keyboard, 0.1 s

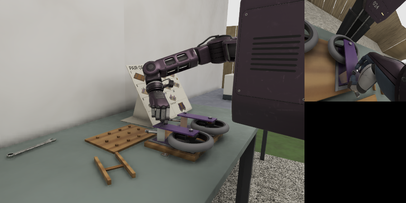R 38 230 709, 0 100 -1, 29 -1 -96, 10, tips 15 23 90, 14 56 92, 5 37 62, -8 33 56, -18 32 50. Base. Camera 307, 0 21 98, 100 -1 0

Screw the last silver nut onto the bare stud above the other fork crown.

-
